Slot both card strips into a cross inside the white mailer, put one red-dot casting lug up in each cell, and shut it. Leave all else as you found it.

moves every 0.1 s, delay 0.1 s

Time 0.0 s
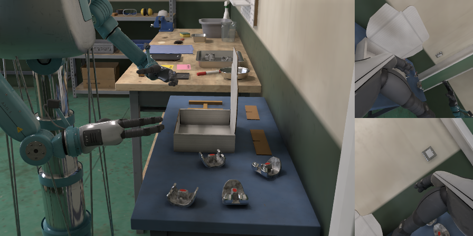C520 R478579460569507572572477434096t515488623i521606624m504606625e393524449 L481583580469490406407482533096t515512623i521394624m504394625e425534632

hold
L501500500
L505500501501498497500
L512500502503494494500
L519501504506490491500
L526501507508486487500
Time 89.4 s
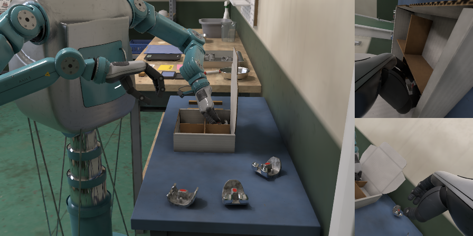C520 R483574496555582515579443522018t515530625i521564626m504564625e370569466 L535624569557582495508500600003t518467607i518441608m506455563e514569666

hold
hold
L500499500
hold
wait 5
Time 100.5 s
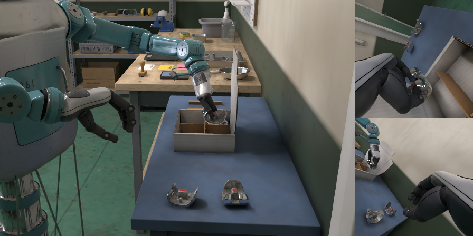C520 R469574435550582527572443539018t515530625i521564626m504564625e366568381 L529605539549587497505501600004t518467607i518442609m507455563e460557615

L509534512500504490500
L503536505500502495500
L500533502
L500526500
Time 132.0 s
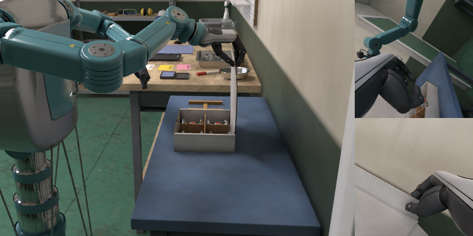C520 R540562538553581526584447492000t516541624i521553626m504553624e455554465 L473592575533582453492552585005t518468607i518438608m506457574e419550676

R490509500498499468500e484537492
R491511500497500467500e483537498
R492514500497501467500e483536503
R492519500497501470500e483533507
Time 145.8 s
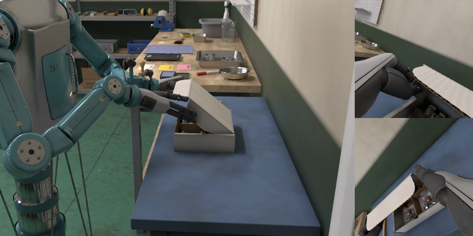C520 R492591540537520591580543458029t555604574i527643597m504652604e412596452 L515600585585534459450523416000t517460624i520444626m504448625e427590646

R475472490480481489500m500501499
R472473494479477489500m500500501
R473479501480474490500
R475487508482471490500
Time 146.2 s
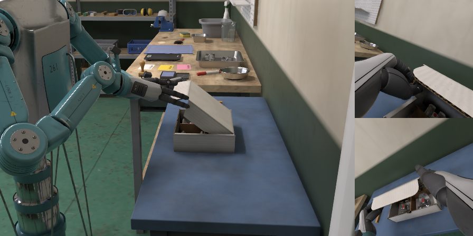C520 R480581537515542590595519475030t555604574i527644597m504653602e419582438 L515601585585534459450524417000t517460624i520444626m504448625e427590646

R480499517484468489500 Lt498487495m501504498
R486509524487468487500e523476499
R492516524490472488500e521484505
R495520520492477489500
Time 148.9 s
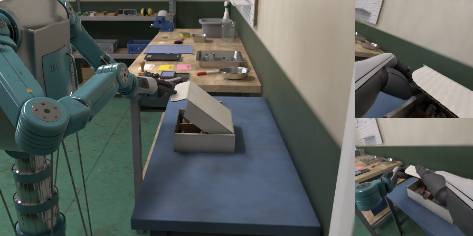C520 R470591549479566572594494533029t555604574i527644597m504653603e430573439 L515601585585534459451523416000t516461624i522444626m505448625e427590646

Rm499500497 Lt500501500i500499500m500498500
Rm499501497 Lt500502500i500498500m500498500
Rm500500499 Lt500503500i500497500m500496500
Lt499509500i500491499m500489500
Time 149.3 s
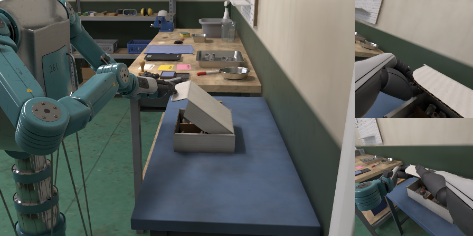C520 R470591549479566572594494533030t555604574i527644597m504654598e430573439 L515601585585534459450523417005t517463624i521441626m505445625e427590646

Rm500500501 Lt499510500i500489499m500488500
Lt499508500i500494500
Rm500500502
Rm500500502
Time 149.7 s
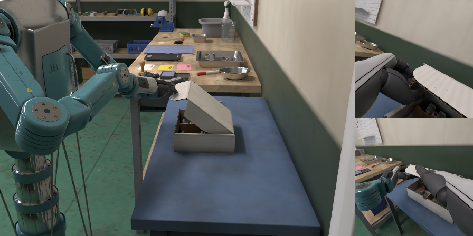C520 R470591549479566572594494533030t555604574i527644597m504654598e430573439 L515601585584534459450523417025t516473624i521431625m505433625e427590646

Rm500499502 Li500501500
Rm499499502 L496502500501501501500
Rm499499502 L488505500501502501500
Rm499499503 L483506507501502501500
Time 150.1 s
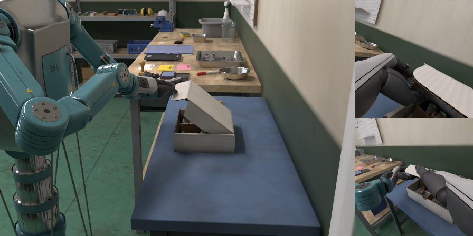C520 R471591549479566572594494533030t555604574i527644597m504654600e430573439 L514602585584535458449524417026t515474624i521432625m505433625e426590647

R500501500 L482503518503503501500
Rm499498503 L487497526506506502500
R500501501499500501500m499499502 L494490528509509504500e493465537
Rm499499501 L502480523513513505500e500456537
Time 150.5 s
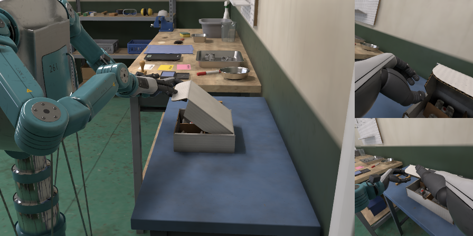C520 R471591548479566572594494533030t555604574i527644597m505654601e430573439 L507602593580540455443527423026t515474624i521433625m505433625e421581660

L508469514517517507500e505450533
Rm499498502 L513465504520520508500e509452524
Rm499500500 L517466495522521508500e513459515
L522474486523522508500
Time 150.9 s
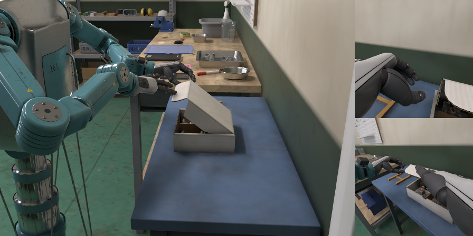C520 R470591549479566572594495533029t555604574i527644597m505651605e430573439 L511590597563560450423538449026t515474624i521433625m505433625e425562670

L528483477523522509500
R500506499m499501497 L529489470521521508500
R500515497m499501497 L526493467519519507500
R501519497m498502497 L515499467514514505500
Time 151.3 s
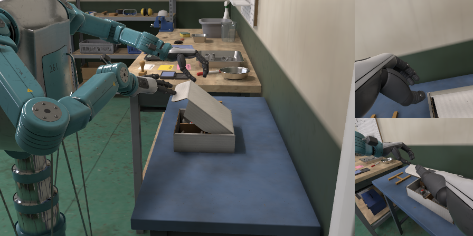C520 R470593549479566572594495533029t555604574i527644597m505651605e429574439 L521584587540581457409539488026t515474624i521433625m505433625e439556664

R502517498m497502496 L502506468508508503500
R505514499m496503495 L494512474e513506486
R506512500500500501500m495503494 L491514483
R507512500m495504493 L492511492500500500500
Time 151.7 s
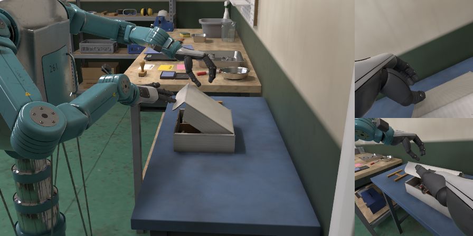C520 R471599548479566572594494534028t555604574i527644597m507651605e428575439 L521587575533586462407536501026t515474624i521433625m505433625e446557658

R506511500m495503493 L495508498
R506511499m494503493 L497506500
R505510499m494505491 L496507500
R503510499m493507491 L495508500
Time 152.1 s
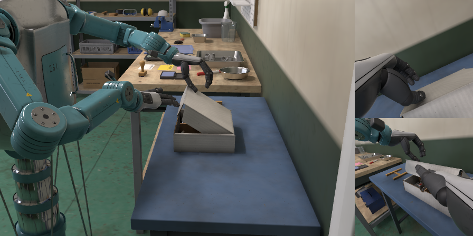C520 R473604548478566572594494534029t555604574i527644597m507652600e428576440 L519590574533586462407536501026t516473624i521433625m505433625e445559658

R502511499m493503497 L495510500
R502512499m493502499 L495512501
R501513498m493502500 L494512501t499503501
R500513499 L495512500
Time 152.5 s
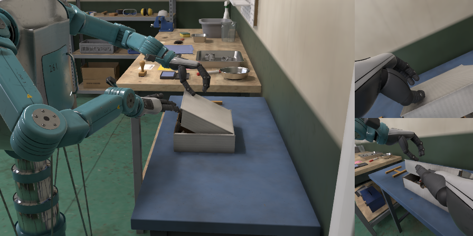C520 R473608548478566572594494534029t555604574i527644597m505652601e427578441 L516594574533586462407536501024t516472624i521433625m505433625e443561658

R500512499m494506494 L495512500
R501510499m495504496 L496512500t499503500
R502508499m496503496 L497511500t499504500
R502504499m497503497 L498508500
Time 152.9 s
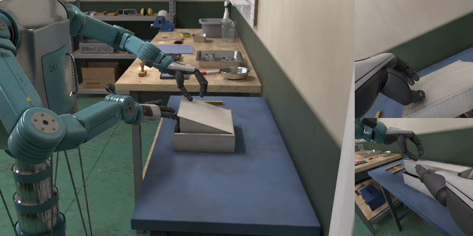C520 R472613548477566571594495534029t555604574i527644597m502652603e426580441 L514599574533586462407536501024t515471624i521433625m505433625e441564658

R502501499 Lt499505501
Rm499504495 Lt499506501
Rm499505494
Rm500505493 Lt499506501
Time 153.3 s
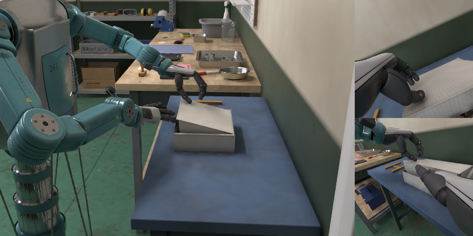C520 R472614548477566571594495534028t555604574i527644597m502651605e425580441 L514600574533586462407536501024t515472624i521433625m505433625e441564658

Rm500506492 Lt499507501
R498498498m500507492
R490498497m501505494 L500502500
R487501497m501505494 L500504500t498508501
R490506498m500505494 L499506500
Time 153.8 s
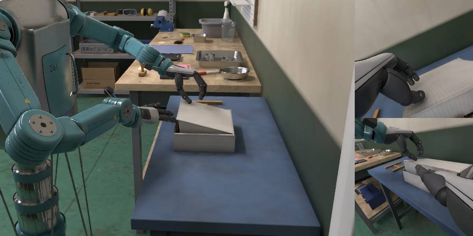C520 R469614547478566572594495534030t555604574i527644597m503655600e422581440 L514601574533586462407536501025t515473624i521433625m505433625e441564658

R494510501m501499501 L498508501
R500512501m501496505 L497510501
R503509500 L497512501t499505501
R505505499 L498513500
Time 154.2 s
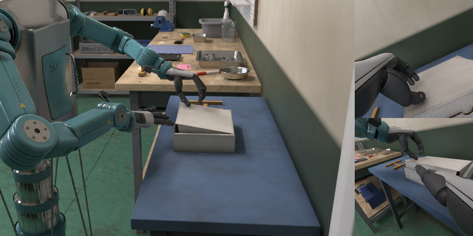C520 R468619547478566572594495533030t555604574i527644597m504654600e421583441 L513604575532587462407536501027t515475624i521433625m505433625e440566658

R505501500 L498513500t499504501
R505500500 L498511500
R505500500 L499508500t499503501
L500507500t499503500
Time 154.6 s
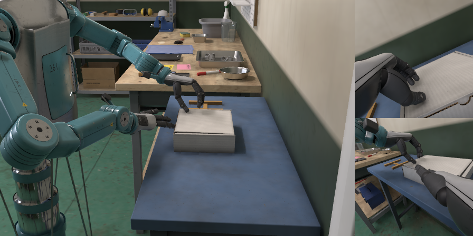C520 R469619547478566572594495533029t555604574i527644597m505652604e422582441 L512608575533586462407536501028t515475625i521433625m505433625e439568658

R503500500 Lt499503500
Rm499503496 L501504499t499503500
Rm499504496
Rm498504495
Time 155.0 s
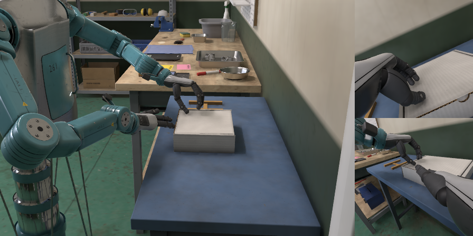C520 R470619547478566572594495533028t555604574i527644597m505650605e422582441 L512609575532587462407535501027t515475624i521433625m505433625e439568658

Rm498505494
R497496500 L501496500t500502501
R488489501 L501487500e504490503
R485479501m499504495 L502477504t500501500
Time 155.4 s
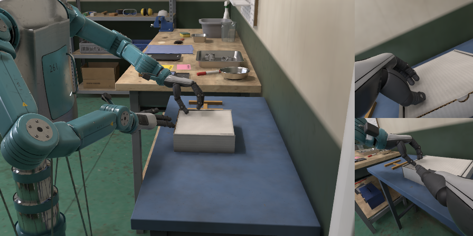C520 R468617547478566572594495533030t555604574i527644597m504654600e421583440 L512607575532587462406535501029t515476625i521433625m505433625e439567658

R487470501m500501500e499495493 L501474510499499498500t500498499
R492461501m501499502e506490494 L501477520498498496500
R497455501m501498503e511486495 L501485531498497495500t500498500
R499456500500500500500m501498502e513485496 L500488540499496494500
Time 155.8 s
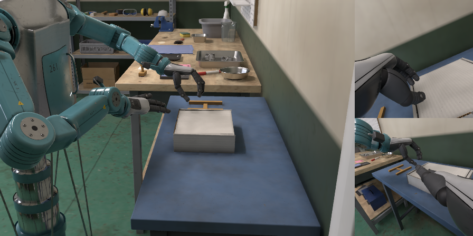C520 R464602547478566572594495533030t555604574i527644597m504655601e422579438 L513598583537584461408540498027t515475624i521433625m505433625e435561664

R499461500e513486498 L499486545500496494500
R499474500 L500483545502496495500
L502482541504496496500
L503483533504495497500
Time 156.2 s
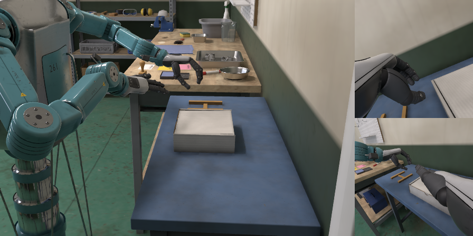C520 R464590547479566572594495533030t555604574i527644597m505653602e426575437 L514591602546582466412547494026t515474625i521433625m505433625e425552673

R500500500 L505485526504496497500
L504489517503497498500
L502495508
hold
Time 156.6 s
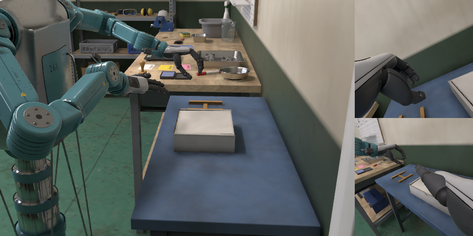C520 R464590547478566572594495533030t555604574i527644597m505653602e426575437 L515587609550582471414550492026t515474625i521433625m505433625e422548675

hold
hold
hold
hold
